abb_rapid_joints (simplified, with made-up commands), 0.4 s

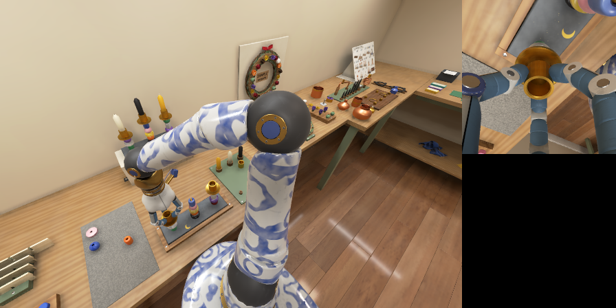R joints 63 21 91 127 -25 56 -142, 367 96 124, 0 1 -100, -100 -8 0, 24, tips 0 -20 147, 17 10 147, -17 10 147. Torso joints 433. Base. Camera 6 102 682, 58 -43 -69, -60 -80 0
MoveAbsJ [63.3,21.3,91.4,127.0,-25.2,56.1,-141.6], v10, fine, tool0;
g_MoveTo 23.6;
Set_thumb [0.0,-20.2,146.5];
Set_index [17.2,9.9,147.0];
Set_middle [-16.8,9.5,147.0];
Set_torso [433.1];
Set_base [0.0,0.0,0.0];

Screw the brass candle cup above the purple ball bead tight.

MoveAbsJ [64.0,16.4,89.5,127.2,-19.8,54.0,-129.9], v50, fine, tool0;
g_MoveTo 7.1;
Set_thumb [0.0,3.3,134.0];
Set_index [-11.3,-6.8,127.3];
Set_middle [9.9,-5.7,128.4];
Set_base [-0.1,0.0,0.0];
